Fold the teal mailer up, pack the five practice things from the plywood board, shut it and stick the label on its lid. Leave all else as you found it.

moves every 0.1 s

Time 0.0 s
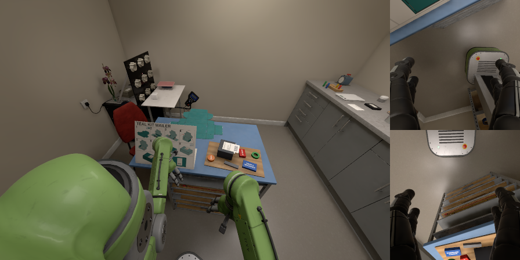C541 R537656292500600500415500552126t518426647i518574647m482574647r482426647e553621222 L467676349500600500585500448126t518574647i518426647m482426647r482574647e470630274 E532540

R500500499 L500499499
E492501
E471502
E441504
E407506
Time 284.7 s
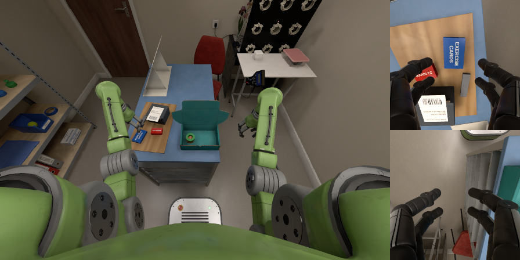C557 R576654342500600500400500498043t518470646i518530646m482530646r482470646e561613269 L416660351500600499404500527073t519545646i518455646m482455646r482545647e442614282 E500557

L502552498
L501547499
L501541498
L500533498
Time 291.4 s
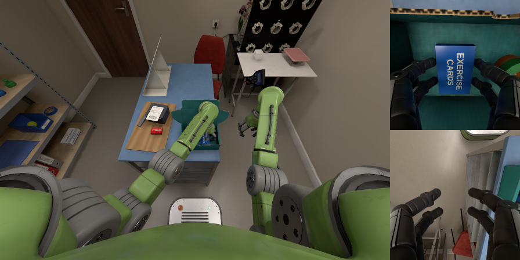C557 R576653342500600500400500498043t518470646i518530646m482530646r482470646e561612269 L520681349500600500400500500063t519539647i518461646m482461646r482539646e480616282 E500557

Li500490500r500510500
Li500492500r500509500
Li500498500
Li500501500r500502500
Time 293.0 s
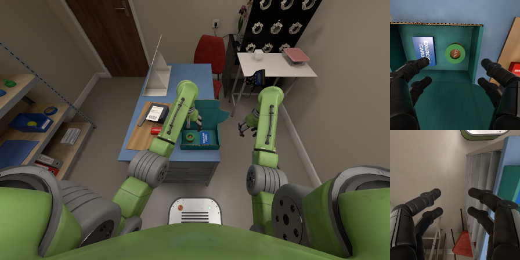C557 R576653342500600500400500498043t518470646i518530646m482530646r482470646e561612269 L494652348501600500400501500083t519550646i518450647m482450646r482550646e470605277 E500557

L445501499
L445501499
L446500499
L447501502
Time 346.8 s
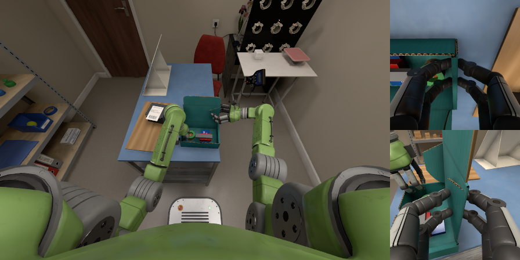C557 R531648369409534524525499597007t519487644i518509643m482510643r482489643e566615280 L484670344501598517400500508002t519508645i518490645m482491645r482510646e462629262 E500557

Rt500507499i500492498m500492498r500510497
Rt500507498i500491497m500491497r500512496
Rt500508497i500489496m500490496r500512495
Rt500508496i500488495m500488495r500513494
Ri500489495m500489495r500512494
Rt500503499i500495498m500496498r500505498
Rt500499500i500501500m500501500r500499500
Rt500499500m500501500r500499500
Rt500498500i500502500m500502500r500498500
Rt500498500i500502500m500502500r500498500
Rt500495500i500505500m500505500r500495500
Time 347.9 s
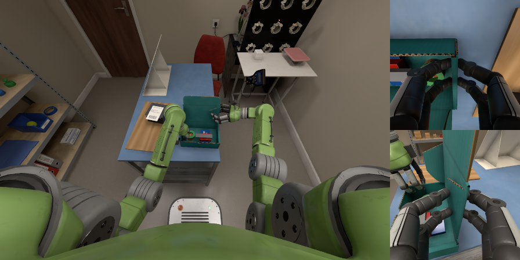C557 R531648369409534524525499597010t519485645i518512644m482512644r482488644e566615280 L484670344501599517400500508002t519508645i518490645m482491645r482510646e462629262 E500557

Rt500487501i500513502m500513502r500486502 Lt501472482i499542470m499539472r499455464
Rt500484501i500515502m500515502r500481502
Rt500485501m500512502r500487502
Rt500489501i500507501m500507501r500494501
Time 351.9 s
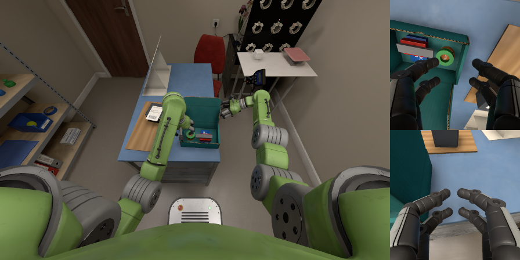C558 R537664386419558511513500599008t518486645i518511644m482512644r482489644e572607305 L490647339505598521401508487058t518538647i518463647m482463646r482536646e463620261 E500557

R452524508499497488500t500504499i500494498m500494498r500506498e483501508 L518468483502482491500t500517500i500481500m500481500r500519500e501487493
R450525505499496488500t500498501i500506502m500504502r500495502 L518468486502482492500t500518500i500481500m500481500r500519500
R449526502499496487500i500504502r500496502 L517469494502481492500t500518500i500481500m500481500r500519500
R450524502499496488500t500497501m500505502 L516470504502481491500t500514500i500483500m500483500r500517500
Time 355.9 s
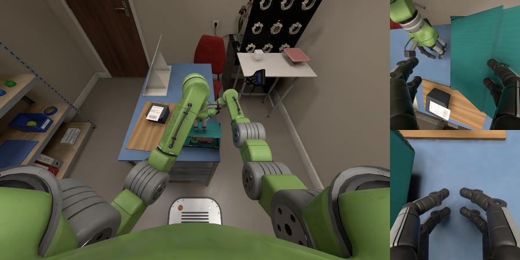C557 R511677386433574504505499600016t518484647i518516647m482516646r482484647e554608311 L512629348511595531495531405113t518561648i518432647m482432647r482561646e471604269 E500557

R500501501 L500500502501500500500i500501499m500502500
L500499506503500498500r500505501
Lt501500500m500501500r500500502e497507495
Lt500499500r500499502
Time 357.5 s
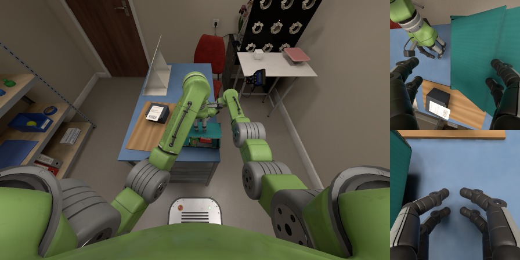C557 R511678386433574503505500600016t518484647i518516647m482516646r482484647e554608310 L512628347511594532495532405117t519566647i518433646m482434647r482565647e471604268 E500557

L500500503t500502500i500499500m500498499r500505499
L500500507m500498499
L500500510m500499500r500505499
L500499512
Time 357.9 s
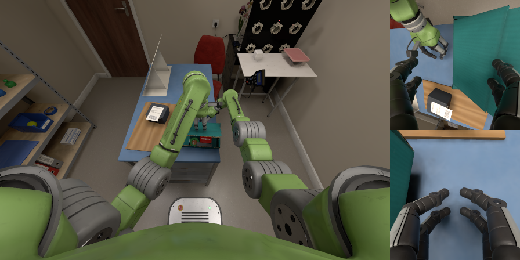C557 R511678386433574503505500600016t518484647i518516647m482516646r482484647e554607310 L512629351511594531495532405120t519568646i518432646m482432646r482568646e472604270 E500557

L500499513r500504500
L500499512
L499499511
L499500510
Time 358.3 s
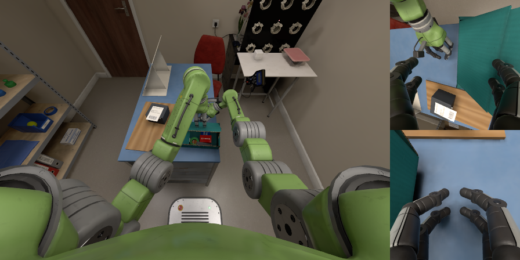C558 R511679386433574503505500600016t518484647i518516647m482516646r482484647e554607310 L513628356511594531495532405120t519568646i518432646m482432647r482569647e473603274 E500557

L500500510r500501499
L500500510
L500500511r500501499
L500501511
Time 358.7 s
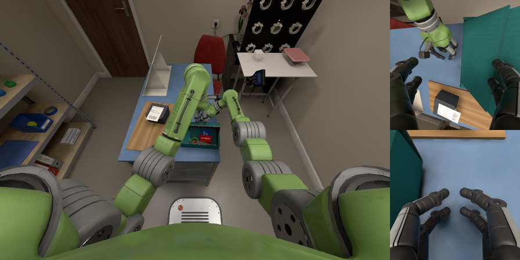C558 R511679386433574503505500600016t518484647i518516647m482516646r482484647e554607310 L513629361511594532495532405120t519568646i518432646m482432647r482568647e474602277 E500557

L500497512502500500500
L500490513503500500500
L501483516504500499500
L501478518505500499500
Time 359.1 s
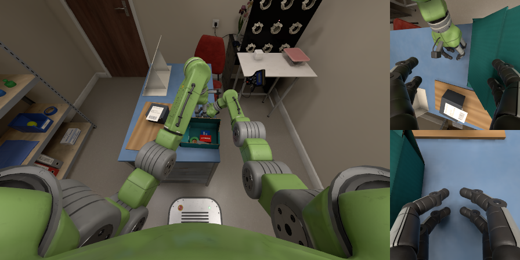C558 R511679386433574503505500600016t518484647i518516647m482516646r482484647e554607310 L513625367512593535495536407120t519568646i518432646m482432647r482568647e476600281 E500557

Re500498502 L500475519506500499500e505493516
L500473518506500500500
L501472517506500500500r500499500
L501472516506500500500
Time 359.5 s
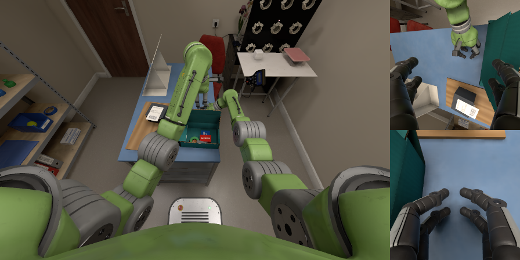C558 R511678386433574503505500600016t518484647i518516647m482516646r482484647e554607310 L514614375512590542495543410120t519568646i518432646m482432647r482569646e478596287 E500557

L500470514
L500466510503500499500
L500472505
L499486501
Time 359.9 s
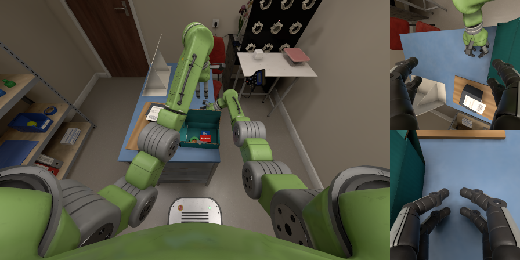C558 R511678386433574503505500600016t518484647i518516647m482516646r482484647e554607310 L514602379512589545495546411120t519568646i518432646m482432647r482568646e479589291 E500557

hold
L499500498500500500500
Ri500501500
R512492499502497498500t500494500i500506500m500506500r500494500 L499501486
R532481500504492495500t500492500i500508500m500508500r500492500 L498503467
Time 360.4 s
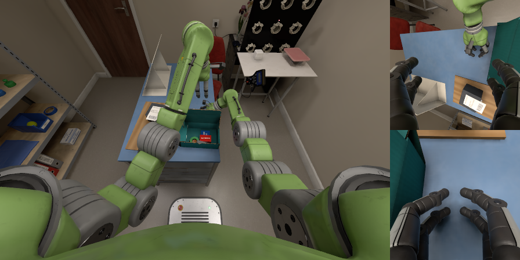C558 R513678386434575503504499600018t518482647i518517647m482517646r482483647e555606310 L514602378512589545495546411120t519568646i518432646m482432647r482568646e479589290 E500557

R546473500506488494500 L497505454
R550471499506486493500 L497507452
R547473497506486492500 L497517465
R543475495506485492500 L498530484
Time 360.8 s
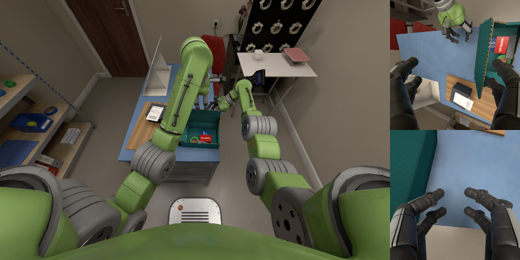C557 R532667387441580499485491598032t518476647i518524647m482524646r482476647e562600312 L513606362513588546496547412120t519568646i518432646m482432647r482568646e475596278 E500557

R536480491506484492500 L499538502
R530484488507483491500 L499539511
R526486484507483491500 L499536515
R524485482507483491500 L500531515
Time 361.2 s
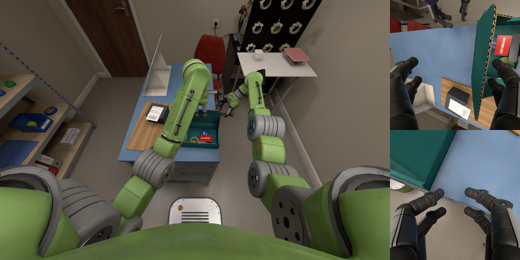C558 R546660382451587495462484591032t518476647i518524647m482524646r482476647e565597308 L513622364512589544495545411120t519568646i518432646m482432647r482568646e474603276 E500557

R523485481507483491500 L500521516
R523485481507483491500 L500512518
R521487479507483491500 L500504522
R517489477507482491500 L501499524
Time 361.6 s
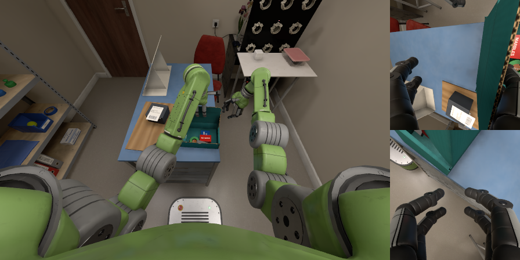C557 R556654376463593496441480578032t518476647i518524647m482524646r482476647e565598302 L513628373512589544495545411120t519568646i518432646m482432647r482568646e475605282 E500557

R511493473507482490500 L501496524
R504496470507483491500 L501495524
R499498467506483491500 L500495517
R497499465506482491500 L499496507r500499501
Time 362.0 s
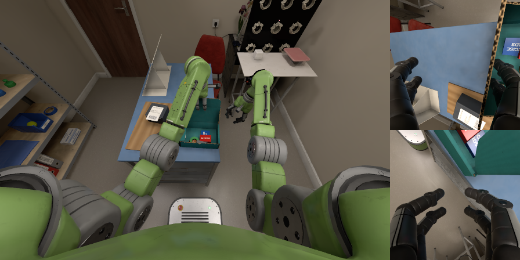C558 R559653364476597499422481559032t518476647i518524647m482524646r482476647e562604289 L514627382512589544495545411120t519568646i518432646m482432647r482569646e477600289 E500557

R497500464507482491500 Lr500498501
R497500464507483491500
R496500465506483491500
R493502467506483491500 Lr500497501
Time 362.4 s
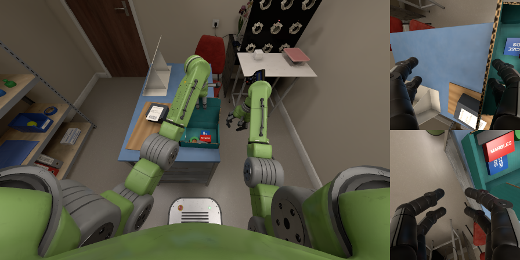C557 R559652351488599505408487537032t518476647i518524647m482524646r482476647e558611274 L514627383512589545495545411120t519568646i518432646m482432647r482569646e477600290 E500557

R484505472506483492500
R473507479506484492500
R459510486506485492500
R449513492506486493500
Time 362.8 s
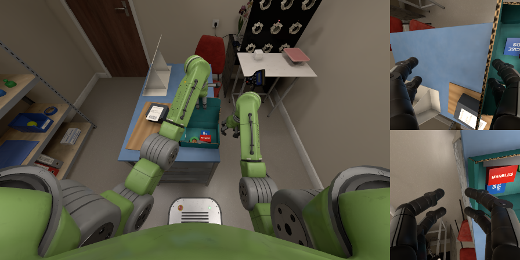C557 R550655343498599514401496515032t518476647i518524647m482524646r482476647e554618261 L514627383512589545495545411120t519568646i518432646m482432647r482569647e477600290 E500557

R457511495504489495500
R478505498
R495501499
Lr500497500
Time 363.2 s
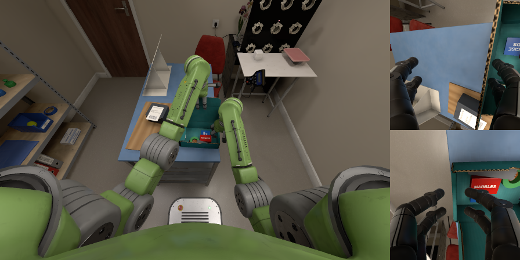C557 R539658342501599517400500505032t518476647i518524647m482524646r482476647e552620259 L514627383512589545496546411120t519568646i518432646m482432647r482569647e478600290 E500557

hold
hold
hold
L500498499r500498501
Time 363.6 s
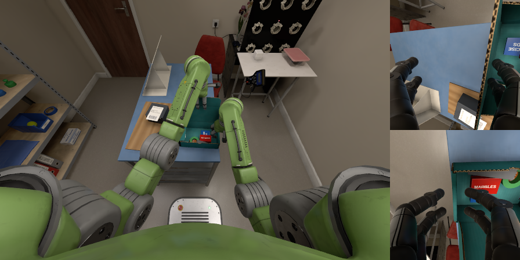C557 R539658341501599517400500505032t518476647i518524647m482524646r482476647e552620259 L514627383512589545496546411120t519568646i518432646m482432647r482568646e477601289 E500557

hold
hold
R500501499
R500510498
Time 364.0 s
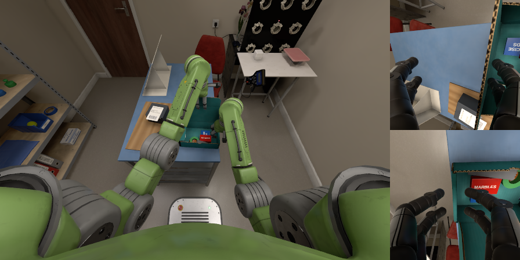C557 R539659341501599517400500505032t518476647i518524647m482524646r482476647e552620259 L514626383512589545495546411120t519568647i518432646m482432647r482568647e477600290 E500557

R500520498
R501526498
R501524498
R500515498 Lr500498501
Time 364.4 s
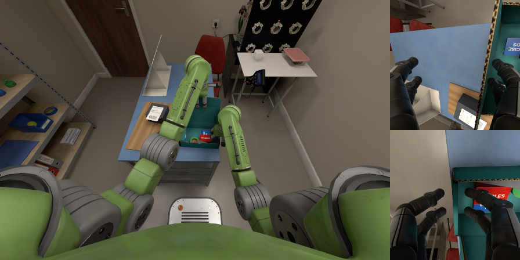C557 R540669341501599517400500505032t518476647i518524647m482524646r482476647e553624257 L514626383512589545495546411120t519568647i518432646m482432647r482568647e477600290 E500557

R500505499
hold
Rt500503500i500497500m500498500r500503500
Rt500505500i500494500m500495500r500506500
Rt500505500
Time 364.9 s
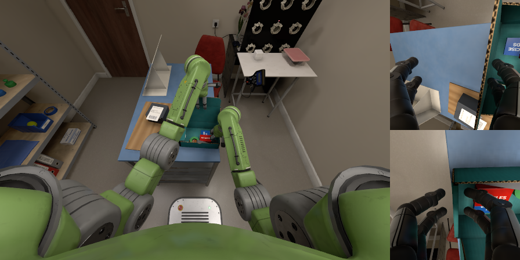C557 R540669341501599517400500505027t518478647i518522647m482522646r482478647e553625256 L514626383512589545495546411120t519568647i518432646m482432647r482568647e478600290 E500557

Rt500505500i500494500m500495500r500506500
Rt500505500i500494500m500495500r500506500
Rt500505500i500494500m500495500r500506500
Rt500505500i500494500m500495500r500506500
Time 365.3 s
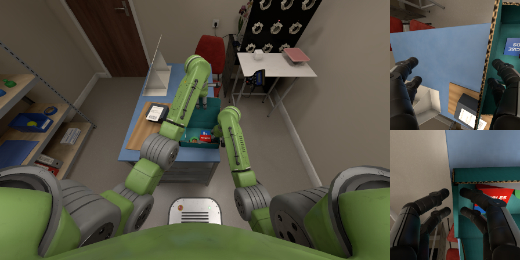C557 R540669341501599517400500505014t518485647i518515647m482516646r482485647e553625256 L514626383512589545495546411120t519568647i518432646m482432647r482568647e477600290 E500557

Rt500505500i500494500m500495500r500506500
Rt500505500i500499500m500495500r500506500
Rt500505500m500495500r500503500
Rt500506498i500489496m500492497r500510496
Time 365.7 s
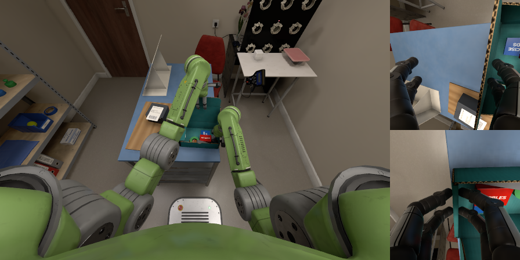C557 R540669341501599517400500505007t518490647i518513648m482512647r482489648e553625257 L514626383512589545495546411120t519568647i518432646m482432647r482568647e478600290 E500557

Rt500517490i500470484m500474486r500527484 Lr500499500
R499500499t500528482i500457470m500460472r500541470
Rt500531479i500454464m500457467r500544465
Ri500455465r500543466
R499502499i500455466
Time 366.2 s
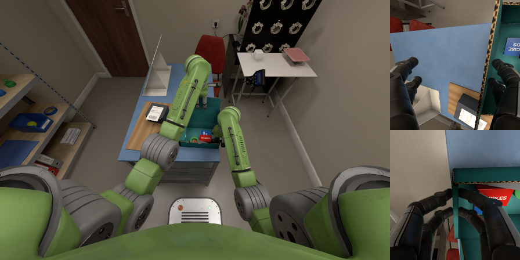C557 R540669341501599517400500505003t518492646i518510646m482510646r482492646e553625256 L514626383512589545495545411120t519568647i518432646m482432647r482568647e477600289 E500557

R499504499 L499500500
Rm500458469r500543467 L500500509
R500504499 L502502519
L503503525
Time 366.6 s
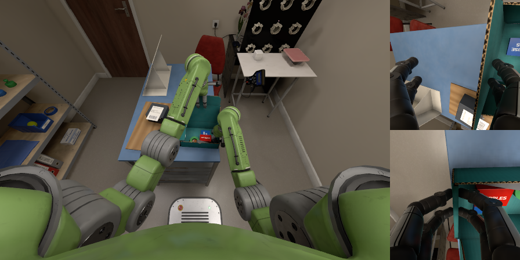C557 R540669342501598517400500505002t518492645i518510646m482510646r482492646e553625257 L514627387512589545495545411120t519568647i518432646m482432647r482569646e478599293 E500557

L502505526
L501506525
L501508523
L501510522r500497501
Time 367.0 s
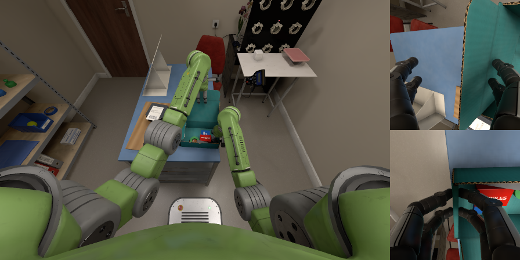C557 R540669342501599517400500505002t518492645i518510646m482510646r482492646e553625257 L515630397512589544495545411120t519568647i518432646m482432647r482570646e480595301 E500557

L501512521r500496501
L501513521
L501514519r500495501
L501509512
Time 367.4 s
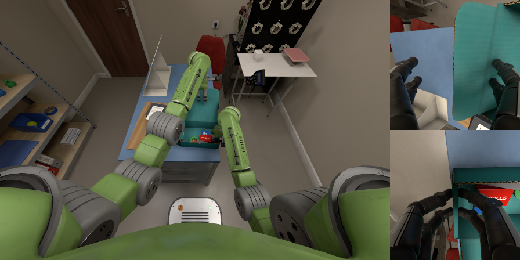C557 R540669342501599517400500505002t518492645i518510646m482510646r482492646e553625257 L515635406512589544495545411120t519568646i518432646m482432647r482570646e481592307 E500557

Lr500494502
Lr500494502
L499499498r500494502
L499493490r500494502
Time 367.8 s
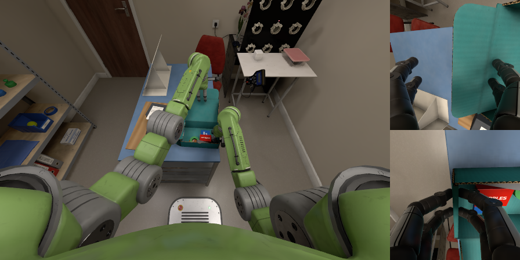C557 R540669342501599517400500505002t518492645i518510646m482510646r482492646e553625257 L516636407512589544495545411120t519568646i518432646m482432647r482569646e481592308 E500557

L499486481
L498483474
L498484472
L498487471
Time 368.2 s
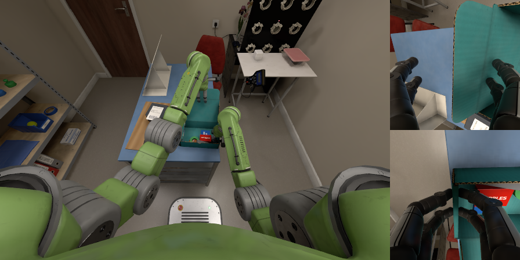C557 R540669341500599517400500505002t518492645i518510646m482510646r482492646e553625257 L515630398512588545496546411120t519568646i518432646m482432647r482565648e480595300 E500557

L498490470r500502499
L498493469r500504499
L497495471
L498497481
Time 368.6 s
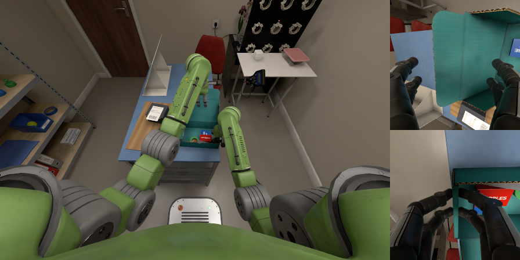C557 R540669342500599517400500505002t518492645i518510646m482510646r482492646e553625257 L514627386512588546496546412120t519568647i518432646m482432647r482567647e478599292 E500557

hold
L500500498
hold
L499500496499500501500
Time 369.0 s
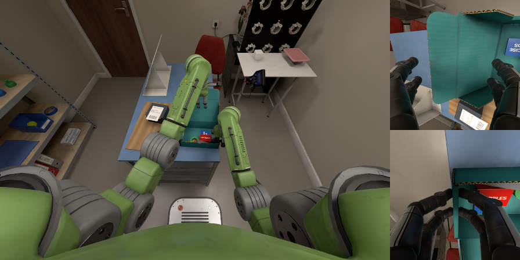C557 R540669342501599517400500505002t518492645i518510646m482510646r482492646e553625257 L514626384512588545496546411120t519568647i518432646m482432647r482568647e478599290 E500557

L494503479495500502500
L488507461490500503500
L485509451487500504500
L485510450486499504500e493502480
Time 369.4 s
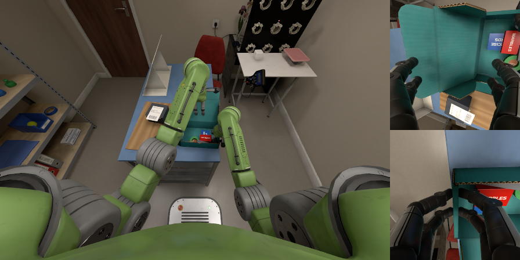C557 R540669342500599517400500505002t518492645i518510646m482510646r482492646e553625257 L511629371509593535494536407120t519568647i518432646m482432647r482568647e476600284 E500557

Re500501500 L486513450485499505500e494509484
Re500500499 L486517452485499505500e494513485
L486521454485500505500e493510483
L486525455486500505500e492508481
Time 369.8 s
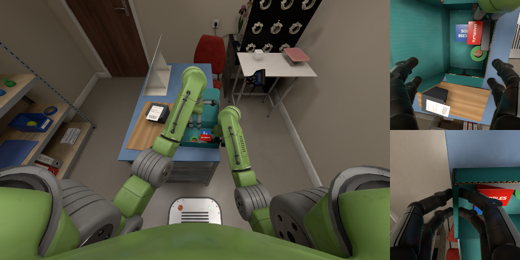C557 R540669342500599517400500505002t518492645i518510646m482510646r482492646e553624257 L505635351503598518493518402120t519568647i518432646m482432647r482568647e473604277 E500557

L487527455486500505500e492508481
L488530457485499504500e492508482
Rt501529481m500458468r500542468 L489533463486499504500e493508485
L490539468488499504500
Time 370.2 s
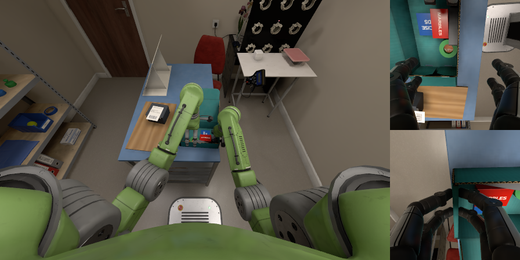C557 R540669342501599517400500505002t518492645i518510646m482510646r482492646e553624257 L500647334498600499494499400120t519568647i518432646m482432647r482568647e469608269 E500557

L492545475490500503500
L494545481492500503500
L497530490495500502500
L499512496
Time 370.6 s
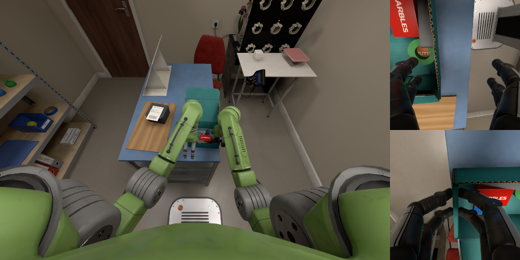C557 R540669342501599517400500505002t519492645i518510646m482510645r482492646e553624257 L498663326494599488494488401120t519568647i518432646m482432647r482568647e468614266 E500557

hold
hold
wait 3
L501499500
hold
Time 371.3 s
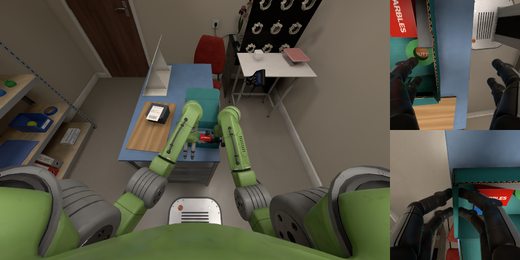C557 R540669342501599517400500505002t519492645i518510646m482510645r482492646e553624257 L498664326494599488494488401120t519568647i518432646m482432647r482568647e468614266 E500557

hold
hold
L498510499
L497519499
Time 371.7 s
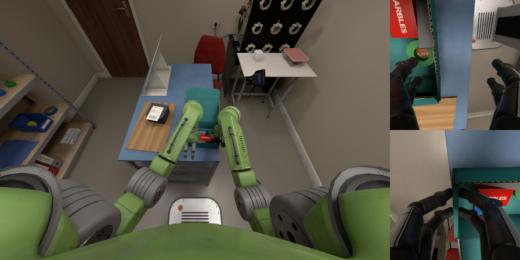C557 R540669342501599517400500505002t519492645i518510646m482510645r482492646e553624257 L498665326494599488494488401120t519568647i518432646m482432647r482568647e468615266 E500557

L497522499
L498518499
L499515499
L499512499
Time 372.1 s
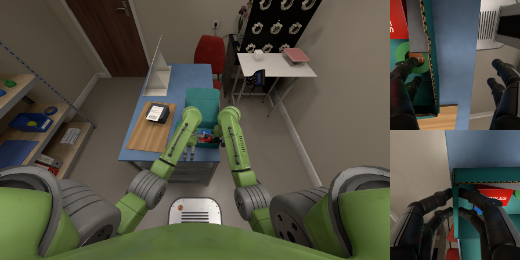C557 R540669342501599517400500505002t519492645i518510646m482510645r482492646e553624257 L497673326494599488494487401120t519568647i518432646m482432647r482568647e468620265 E500557

L500507499
L500503501
L500502508499500500500
L501502516i500499501
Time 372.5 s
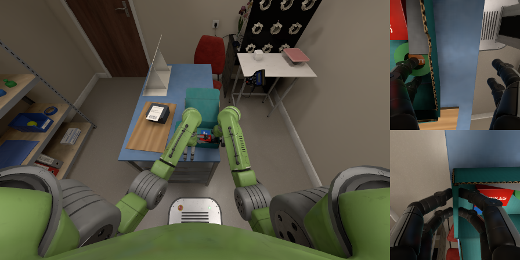C557 R540669342501598517400500505002t519492645i518510646m482510645r482492646e553624258 L497674328494599489494488401118t519568647i518434646m482432647r482568647e468621266 E500557

L502502521
L501502521i500497500
L501501521
L501500520
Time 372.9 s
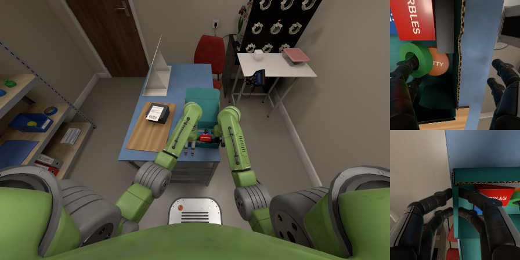C557 R540669342501599517400500505002t519492645i518510646m482510645r482492646e553624257 L498675336494599487494487401120t519568646i518432647m482432647r482568647e470619274 E500557

L504499519
L506499517i500500499
L507499516i500501500
L506498514
